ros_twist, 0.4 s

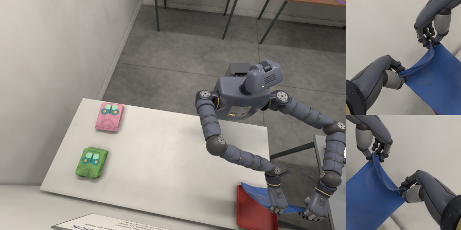R 650 106 353, 45 1 -89, 87 20 45, 0, tips 15 44 123, 21 57 125, 4 57 125, -13 53 122, -27 55 110. L 674 243 352, 41 -17 -89, -75 49 -44, 0, tips 16 -43 122, 21 -57 125, 4 -58 124, -12 -55 122, -28 -56 109. Base. Camera 559 -423 1298, -42 1 -91, 0 100 1

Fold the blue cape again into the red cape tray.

right_twist: {linear: {x: 0.018, y: -0.004, z: -0.006}, angular: {x: -0.01, y: -0.02, z: 0.00}}
right_gripper: {position: 0.000}
right_thumb: {thumb_x: 0.000, thumb_y: 0.000, thumb_z: 0.000}
right_index: {index_x: 0.000, index_y: 0.000, index_z: 0.000}
right_middle: {middle_x: 0.000, middle_y: 0.000, middle_z: 0.000}
right_ring: {ring_x: 0.000, ring_y: 0.000, ring_z: 0.000}
right_little: {little_x: 0.000, little_y: 0.000, little_z: 0.000}
left_twist: {linear: {x: 0.018, y: -0.004, z: -0.007}, angular: {x: 0.00, y: -0.03, z: 0.00}}
left_gripper: {position: 0.000}
left_thumb: {thumb_x: 0.000, thumb_y: 0.000, thumb_z: 0.000}
left_index: {index_x: 0.000, index_y: 0.000, index_z: 0.000}
left_middle: {middle_x: 0.000, middle_y: 0.000, middle_z: 0.000}
left_ring: {ring_x: 0.000, ring_y: 0.000, ring_z: 0.000}
left_little: {little_x: 0.000, little_y: 0.000, little_z: 0.000}
cmd_vel: {linear: {x: 0.000, y: 0.000}, angular: {z: 0.000}}
